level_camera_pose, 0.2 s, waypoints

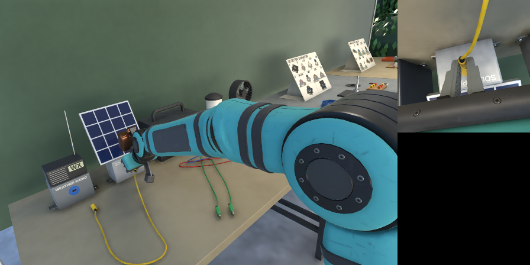R -280 440 759, -49 68 54, -75 0 -67, 11. Camera 500, -4 39 92, 100 9 0
R430610440451568554425500433011

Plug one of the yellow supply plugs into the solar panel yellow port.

R430610440451568554425500433000
